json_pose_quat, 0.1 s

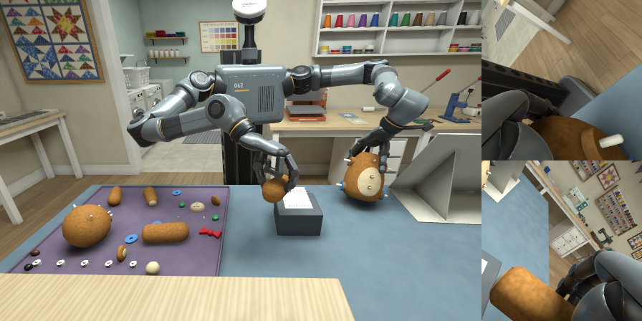R 625 -97 184, 35 3 -94, 55 80 23, 38, tips 18 19 124, 26 74 125, 6 73 124, -14 43 56. L 490 289 118, 27 -32 -91, 95 -3 30, 96, tips 17 9 123, 29 -102 124, 6 -105 126, -17 -98 122. Base. Camera 1068 -289 469, -88 21 -42, 24 97 -2
{"right": {"position": [0.625, -0.097, 0.184], "rotation": [0.164, 0.305, 0.935, 0.070], "gripper": 0.038, "thumb": [0.018, 0.019, 0.124], "index": [0.026, 0.074, 0.125], "middle": [0.006, 0.073, 0.124], "ring": [-0.014, 0.043, 0.056]}, "left": {"position": [0.490, 0.289, 0.118], "rotation": [0.216, 0.717, 0.663, -0.010], "gripper": 0.096, "thumb": [0.017, 0.009, 0.123], "index": [0.029, -0.102, 0.124], "middle": [0.006, -0.105, 0.126], "ring": [-0.017, -0.098, 0.122]}, "base": [0.000, 0.000, 0.000]}

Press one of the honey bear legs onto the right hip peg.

{"right": {"position": [0.632, -0.113, 0.171], "rotation": [0.172, 0.389, 0.900, 0.101], "gripper": 0.023, "thumb": [0.025, 0.067, 0.102], "index": [0.024, 0.047, 0.116], "middle": [0.006, 0.049, 0.114], "ring": [-0.013, 0.043, 0.056]}, "left": {"position": [0.490, 0.289, 0.120], "rotation": [0.217, 0.717, 0.663, -0.010], "gripper": 0.081, "thumb": [0.019, -0.042, 0.123], "index": [0.033, -0.071, 0.126], "middle": [0.001, -0.081, 0.125], "ring": [-0.023, -0.093, 0.123]}}
